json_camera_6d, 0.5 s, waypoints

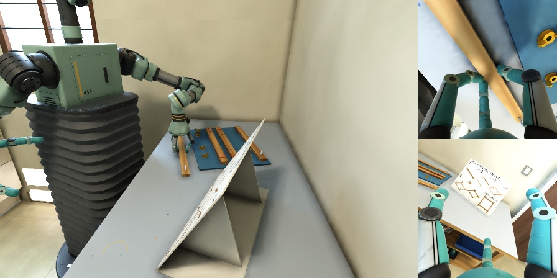R -439 39 529, 99 5 10, 7 44 -89, 142, tips 0 -82 147, 71 41 147, -71 41 147. L -131 54 1071, -2 91 41, 98 -6 17, 21, tips 0 27 146, 6 -13 140, -6 -13 140. Base. Camera 500, 1 -91 -41
{"right": {"position": [-0.439, 0.039, 0.529], "rotation": [0.088, -0.895, -0.437, 0.069, 0.443, -0.894], "gripper": 0.142, "thumb": [0.000, -0.082, 0.147], "index": [0.071, 0.041, 0.147], "middle": [-0.071, 0.041, 0.147]}, "left": {"position": [-0.131, 0.054, 1.071], "rotation": [-0.183, -0.402, 0.897, 0.983, -0.060, 0.174], "gripper": 0.021, "thumb": [0.000, 0.027, 0.146], "index": [0.006, -0.013, 0.140], "middle": [-0.006, -0.013, 0.140]}, "base": [0.000, 0.000, 0.000]}

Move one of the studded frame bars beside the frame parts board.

{"right": {"position": [-0.439, 0.039, 0.529], "rotation": [0.087, -0.896, -0.436, 0.069, 0.442, -0.894], "gripper": 0.142, "thumb": [0.000, -0.082, 0.147], "index": [0.071, 0.041, 0.147], "middle": [-0.071, 0.041, 0.147]}, "left": {"position": [-0.131, 0.055, 1.071], "rotation": [-0.183, -0.402, 0.897, 0.983, -0.060, 0.173], "gripper": 0.042, "thumb": [0.000, 0.033, 0.146], "index": [0.025, -0.020, 0.146], "middle": [-0.025, -0.020, 0.146]}, "base": [0.000, 0.000, 0.000]}
